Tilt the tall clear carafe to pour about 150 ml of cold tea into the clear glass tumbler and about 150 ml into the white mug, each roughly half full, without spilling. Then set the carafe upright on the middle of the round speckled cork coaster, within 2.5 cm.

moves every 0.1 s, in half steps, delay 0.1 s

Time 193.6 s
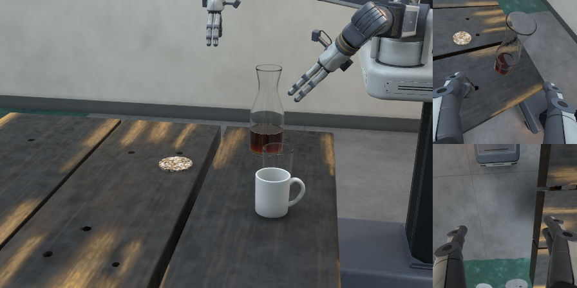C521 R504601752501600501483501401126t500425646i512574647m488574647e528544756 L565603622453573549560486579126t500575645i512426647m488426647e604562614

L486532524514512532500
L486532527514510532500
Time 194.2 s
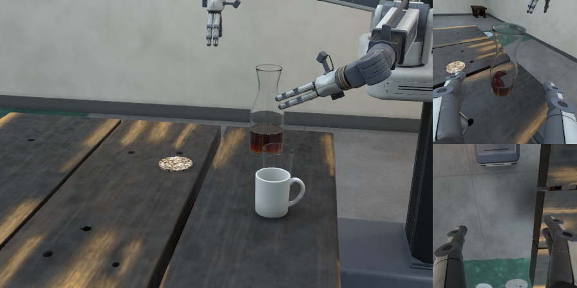C521 R504601752501600501483501401126t500425646i512574647m488574647e528544757 L559614630437543565571498570126t500575645i512426647m488426647e608586613

L499506509
L500500504501500503500
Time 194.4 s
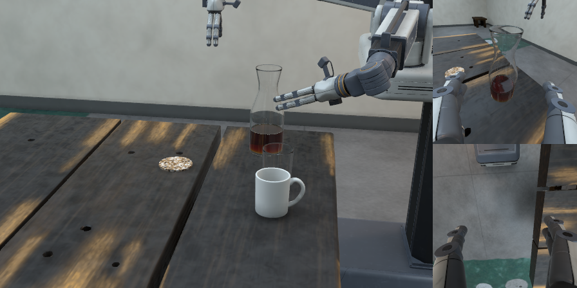C521 R504601752501600501483501401126t500425646i512574647m488574647e528544757 L559615631436538566572500570126t500575645i512426647m488426647e608588613

hold
hold
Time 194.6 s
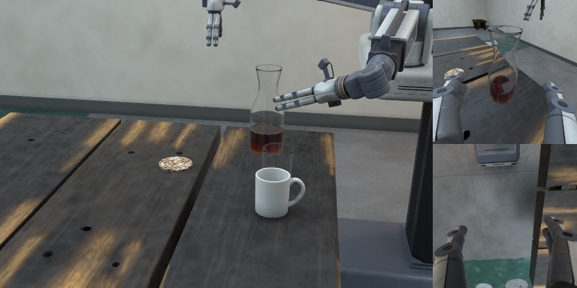C521 R504601752501600501483501401126t500425646i512574647m488574647e528544756 L559615631435537567572500570126t500575645i512426647m488426647e608589614

hold
hold
L503496502
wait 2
